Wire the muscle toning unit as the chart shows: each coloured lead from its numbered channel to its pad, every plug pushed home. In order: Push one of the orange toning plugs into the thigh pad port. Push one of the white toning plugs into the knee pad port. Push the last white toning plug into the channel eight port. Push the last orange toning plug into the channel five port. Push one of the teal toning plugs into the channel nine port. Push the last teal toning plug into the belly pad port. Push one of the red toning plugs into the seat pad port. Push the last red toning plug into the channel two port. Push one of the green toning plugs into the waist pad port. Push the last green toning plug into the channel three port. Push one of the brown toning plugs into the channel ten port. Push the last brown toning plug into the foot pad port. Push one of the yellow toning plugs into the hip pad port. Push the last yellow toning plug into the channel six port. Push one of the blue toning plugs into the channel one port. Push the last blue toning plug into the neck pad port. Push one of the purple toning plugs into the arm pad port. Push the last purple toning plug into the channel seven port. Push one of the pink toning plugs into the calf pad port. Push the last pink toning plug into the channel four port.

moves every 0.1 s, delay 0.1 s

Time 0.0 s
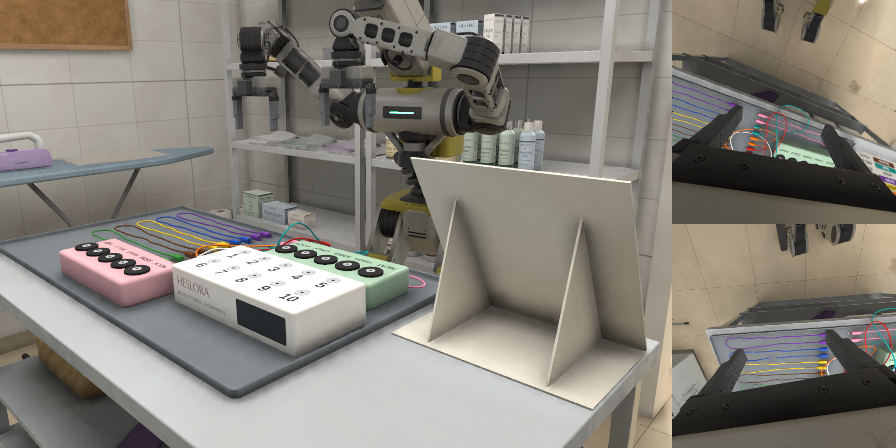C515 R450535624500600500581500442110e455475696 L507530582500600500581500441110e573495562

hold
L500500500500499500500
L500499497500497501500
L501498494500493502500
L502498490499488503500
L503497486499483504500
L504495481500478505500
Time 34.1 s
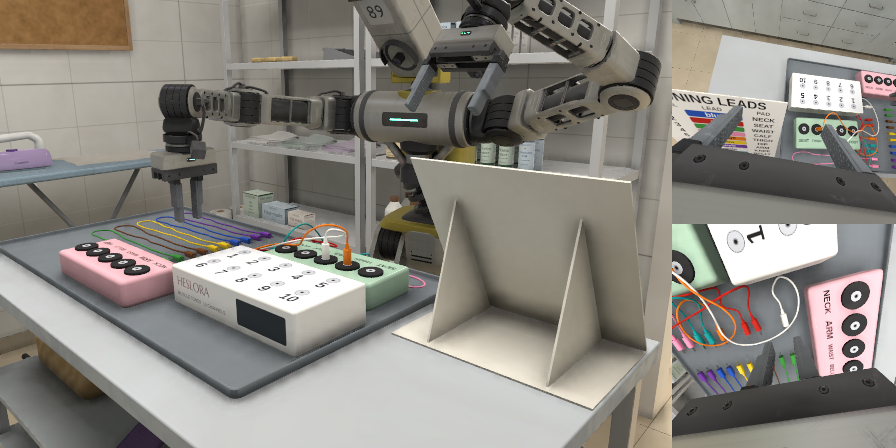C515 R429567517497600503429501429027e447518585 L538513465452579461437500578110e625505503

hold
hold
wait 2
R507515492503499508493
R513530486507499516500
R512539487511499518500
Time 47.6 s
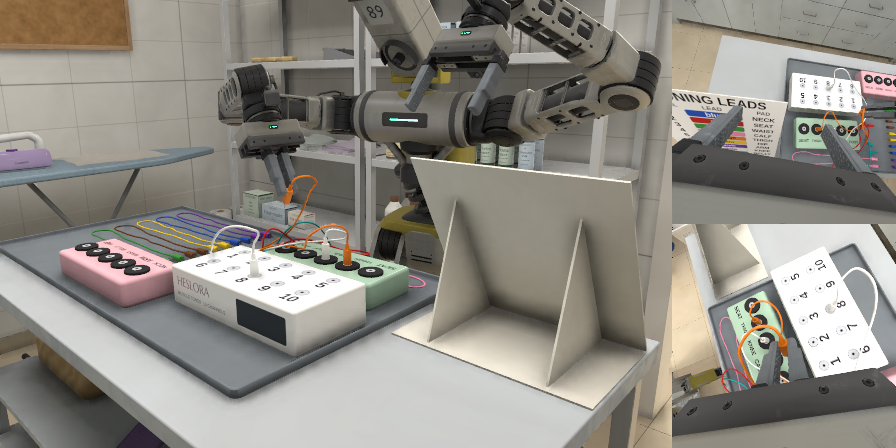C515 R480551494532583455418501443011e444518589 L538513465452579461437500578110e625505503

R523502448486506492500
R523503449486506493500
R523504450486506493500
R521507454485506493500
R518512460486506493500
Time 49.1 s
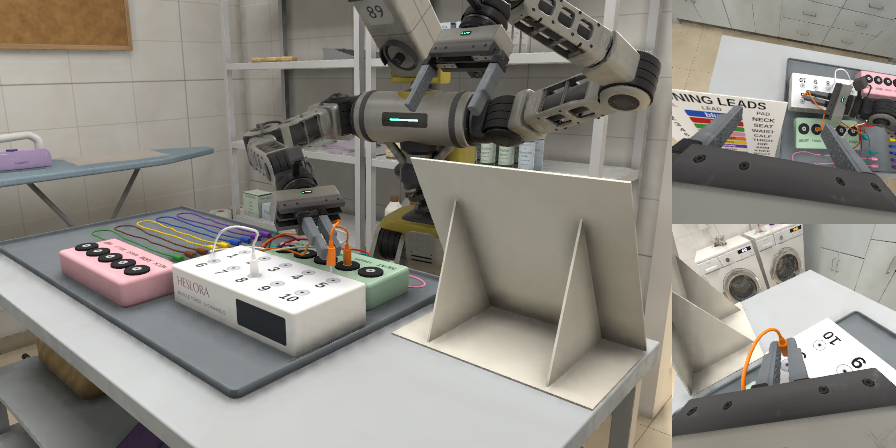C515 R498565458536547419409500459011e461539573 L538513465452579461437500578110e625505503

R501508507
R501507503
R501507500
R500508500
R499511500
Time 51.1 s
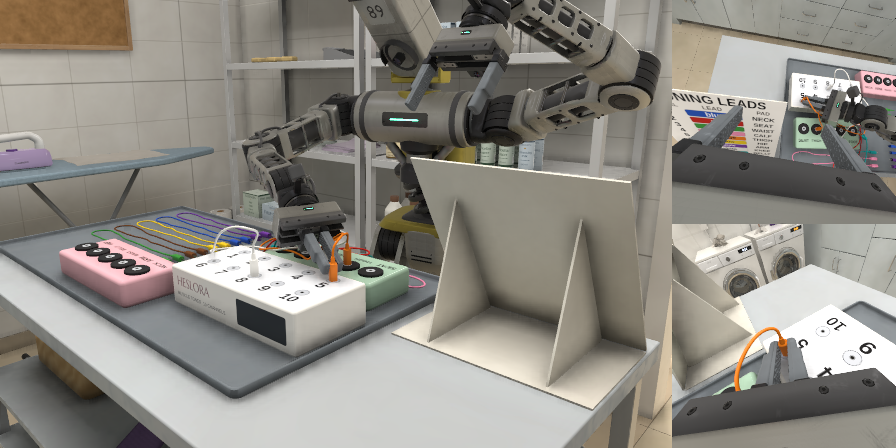C515 R498572460537545419409500459011e460543575 L538513466452579461437500578110e625505503

R499508502502500501500
R500501501501500500510
R500500500500500500500
hold
hold
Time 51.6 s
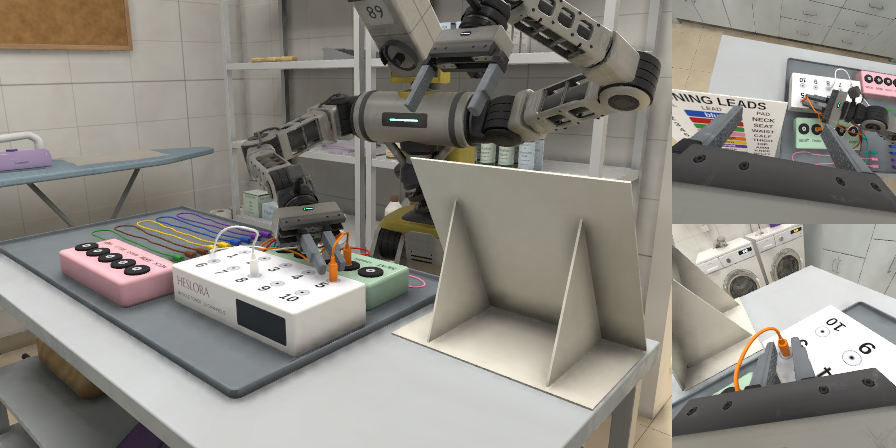C515 R498572460537544418409500459021e459544575 L538513465452579461437500578110e625505503

R500499502
R497494508
R493489516
R489486524e476486518
R488484529502500501496
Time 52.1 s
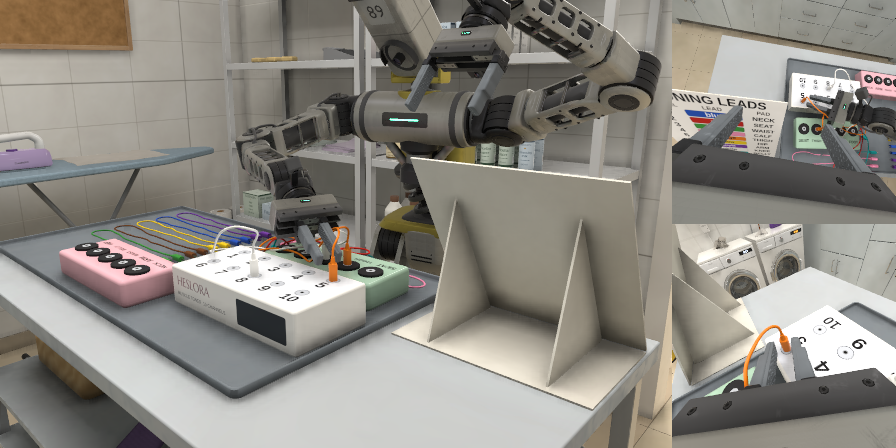C515 R496569465537545418409500459021e456542578 L538513465452579461437500578110e625505503

R489474529507498503500
R491467529511496505500
R490469534515494507500
R488479542517493508500
R486484547518493508500
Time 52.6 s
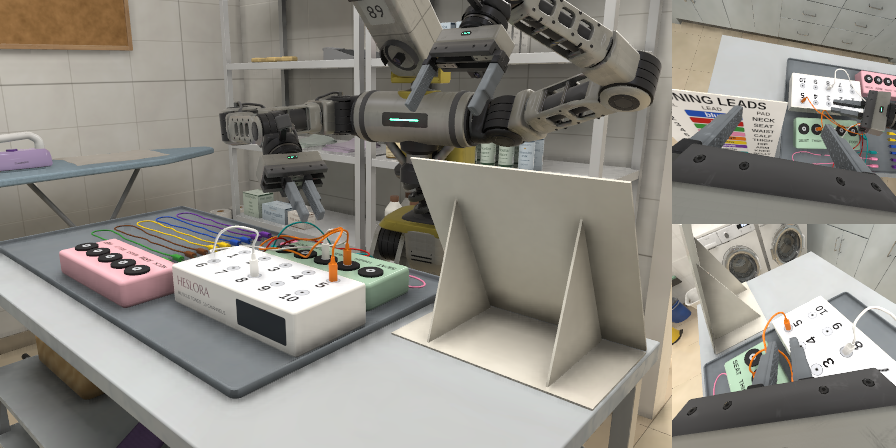C515 R490555482536561429411499454017e445529587 L538513465452579461437500578110e625505503

R486488550518494509500
R485492553517493510500
R484496555517493510500
R483499557518493510500
R483501558518494511500
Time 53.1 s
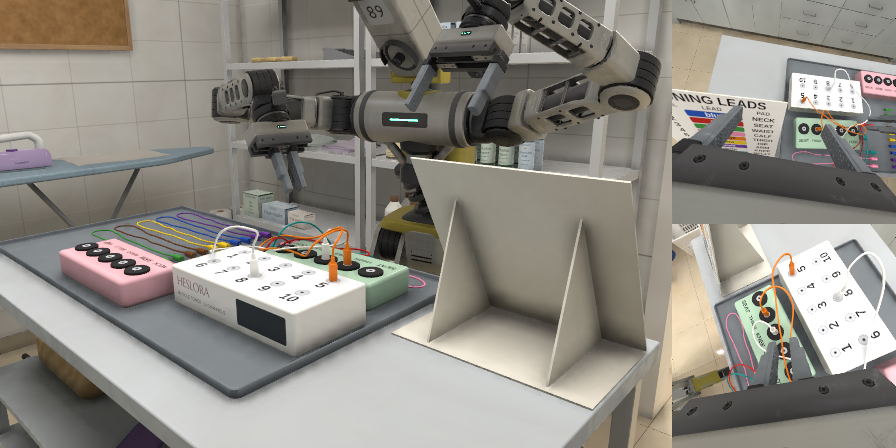C515 R481551509529584455417499445017e438517598 L538513465452579461437500578110e625505503

R483502558517493511500
R484503557516493511500e495486523
R484506555516493512500
R485510552516493512500
R486522545516494512500
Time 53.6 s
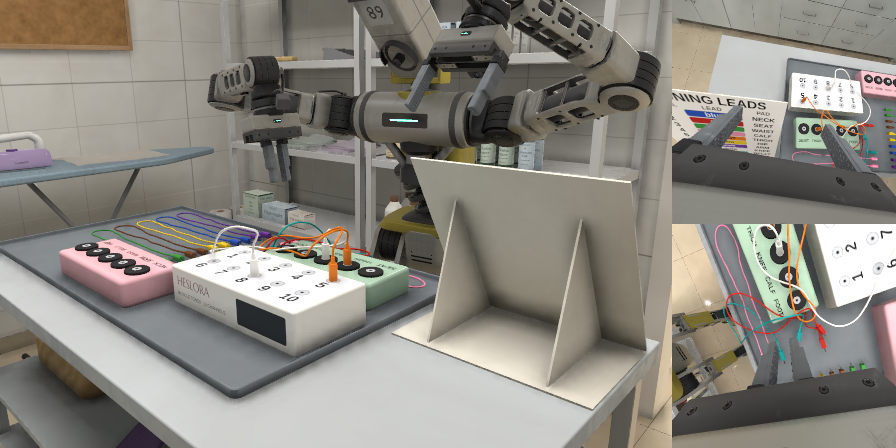C515 R471553538513598483424499435017e434510611 L538513465452579461437500578110e625505503

R489533537516494512500
R493533524513495510500
R497526513508496507500
R499514505504498504500
hold
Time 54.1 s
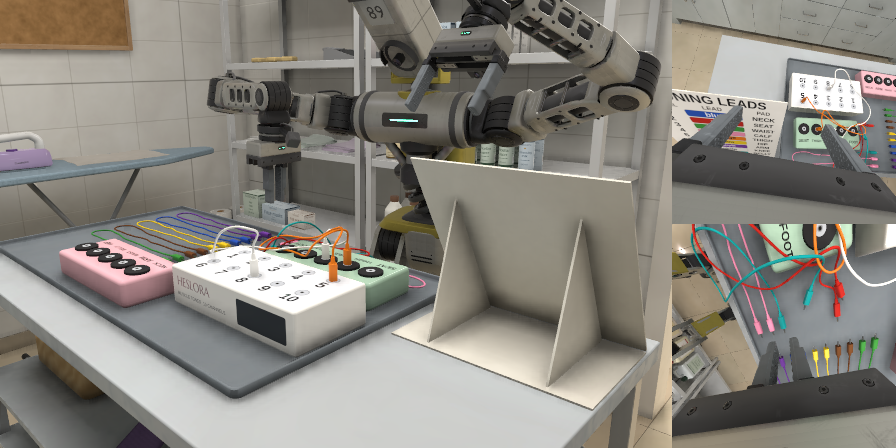C515 R467567552496600504430500429017e433512613 L538513465452579461437500578110e625505503

hold
R500500500
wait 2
R500510500505500504500
R501521500509500509500
R502525500511500511500
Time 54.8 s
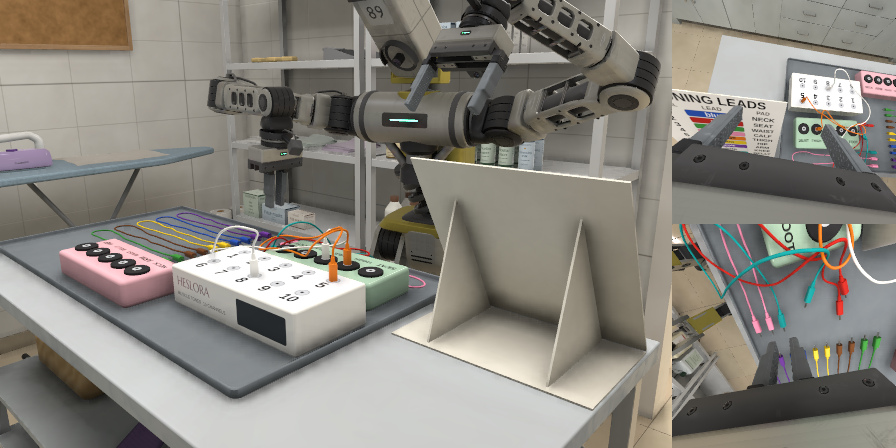C515 R467570553491599509430500429017e434513611 L538513466452579461437500578110e625505503

R501524500511500511500
R501524501511500511500e513502470
R501525501512500511500
R501524500511500511500
R501524500510499510500e518506471
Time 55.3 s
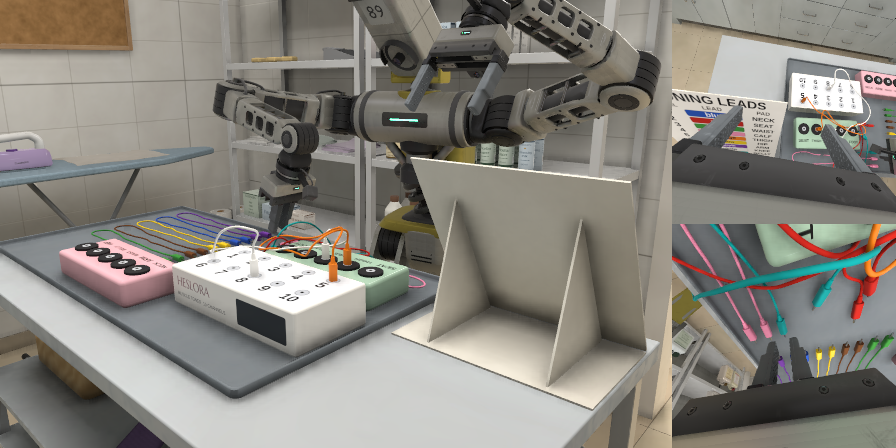C515 R468583553471591529429500429017e441515595 L538513465452579461437500578110e625505503

R500522500506500507500e514500480
R500518500
R500513500500500500500
R500508500
hold
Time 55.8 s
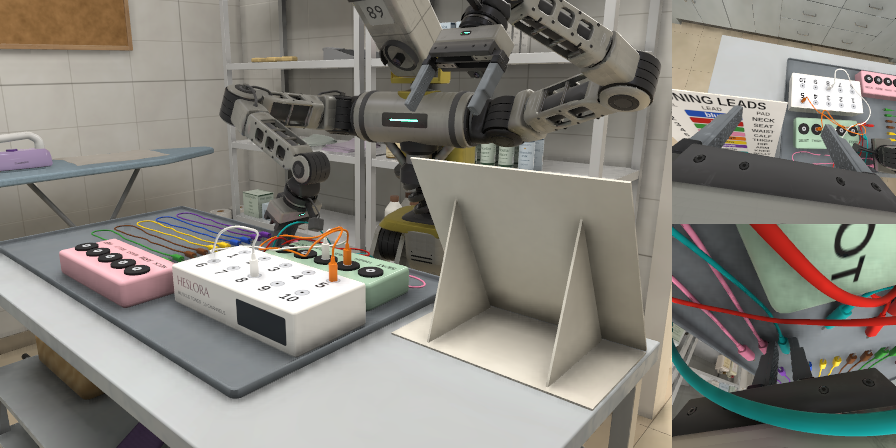C515 R468593553464586536430500429017e447518586 L538513465452579461437500578110e625505503

R501501500500500500483
R500500500
hold
hold
R500498500
R500492499499501499500
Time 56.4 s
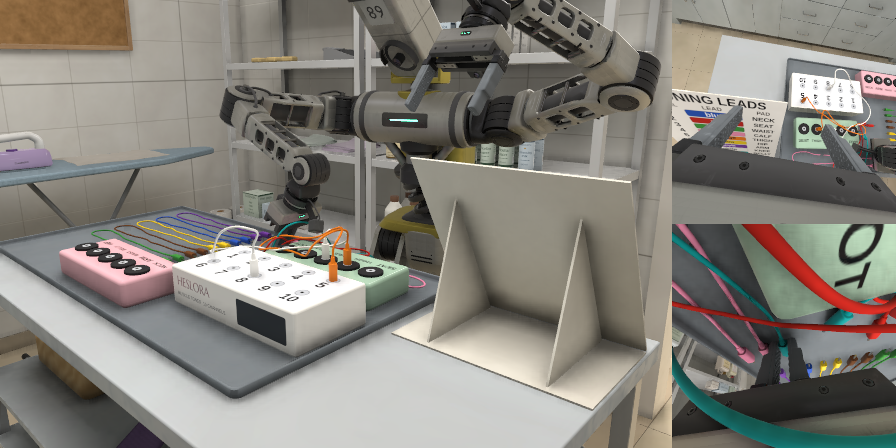C515 R468593553464586536430500429012e447518585 L538513465452579461437500578110e625505503

R500483498497502497500
R501468493492504493500
R501454487488507489500
R501446483486509488500
R501446480485510488500
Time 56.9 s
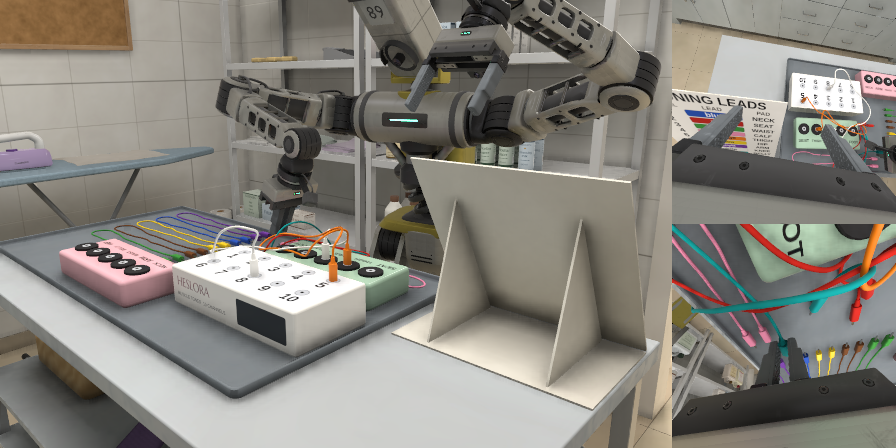C515 R468580550474592528425500433012e443512592 L538513465452579461437500578110e625505503

R501453474484510488500
R501462467484509489500e499489508
R502470461484509490500e502493501
R503476457483509490500e503497496
R503482453482509491500
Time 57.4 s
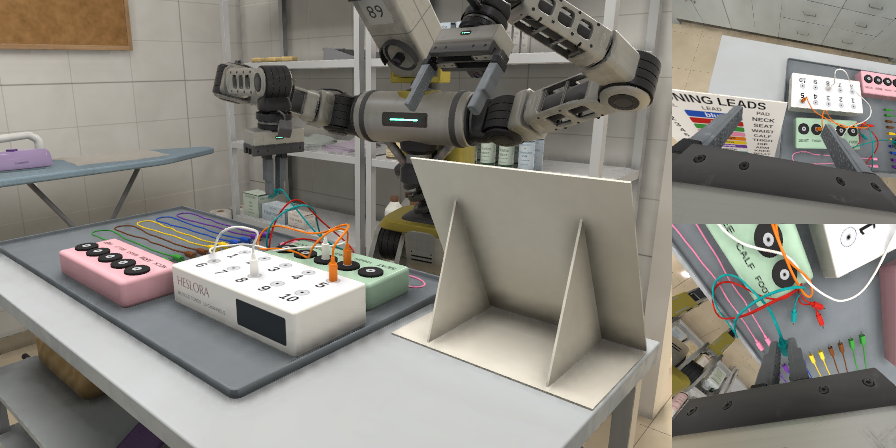C515 R469557535498600503415500447012e441505599 L538513465452579461437500578110e625505503

R503487450482509491500
R503493446482510492500
R503498442481510493500
R504500440481509494500
R504501440480509494500
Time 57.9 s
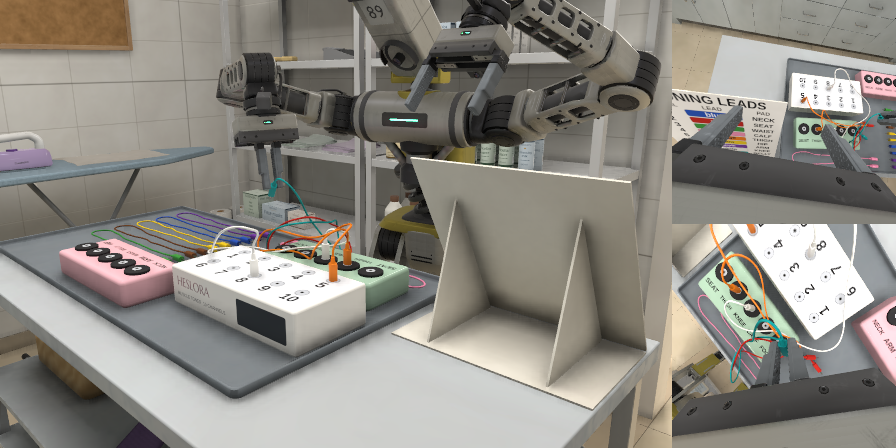C515 R471551507512595470407500463012e444508592 L538513465452579461437500578110e625505503

R504502440480510494500
R503502441480510495500
R503503442480509496500
R504505444480509497500
R504509447479510498500
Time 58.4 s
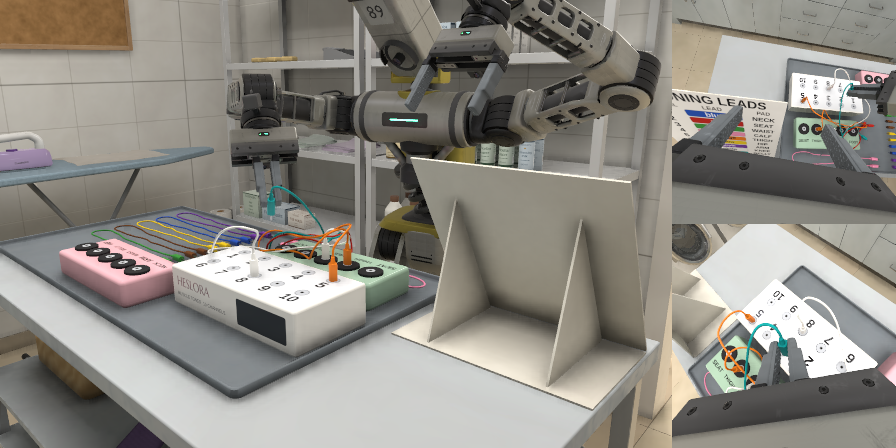C515 R473551479514580441403501478012e452516581 L538513465452579461437500578110e625505503

R503513453479510499500
R501522469481509499500
R501530485483508499500
R502530495488505500500
R502524499
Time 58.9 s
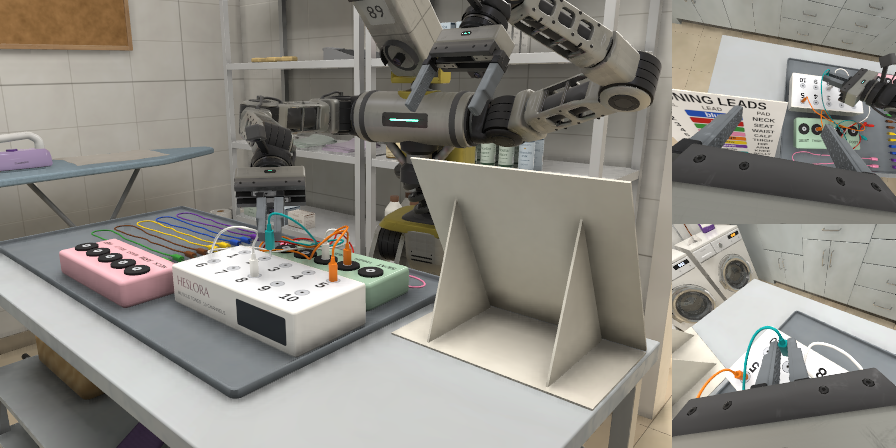C515 R475558457505554416400500495011e458526574 L538513465452579461437500578110e625505503

R500514501499500500500e500506499
hold
hold
hold
R500500500
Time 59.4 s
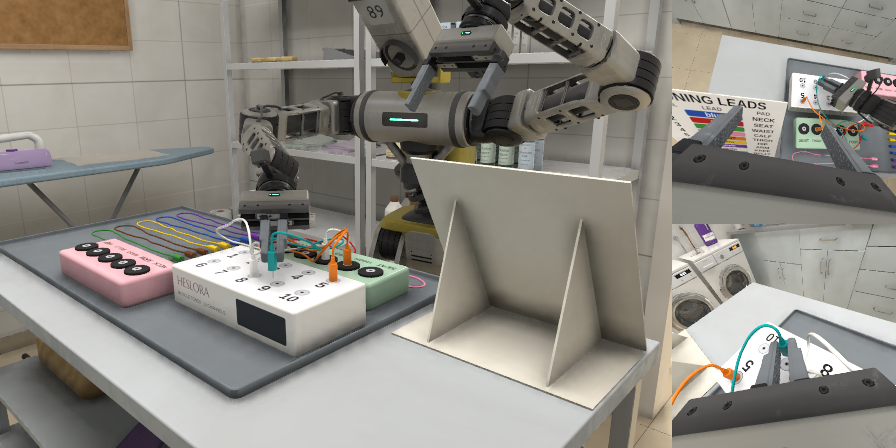C515 R475566456503547412400500497011e458529574 L538513465452579461437500578110e625505503

hold
hold
R503502503501500500500
R505505505
R504506504
R502506502
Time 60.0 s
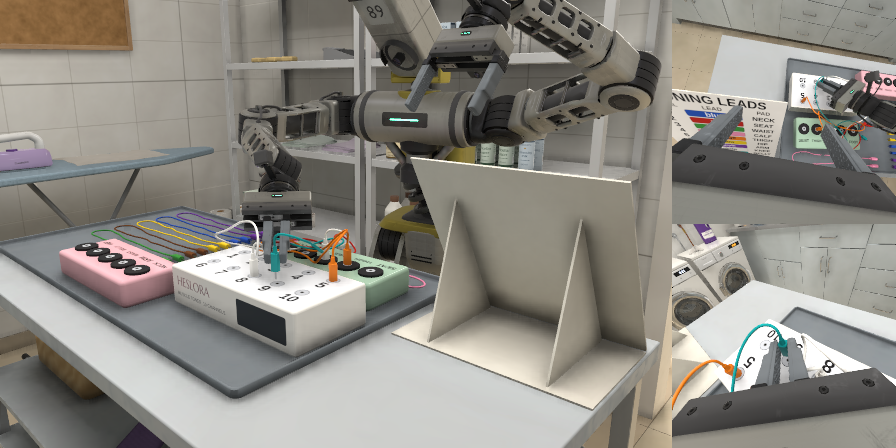C515 R477567457502548412400500497011e457530574 L538513465452579461437500578110e625505503

R500507500
R500509500
R500511500501500500500
R500515500
R499517500502501500500
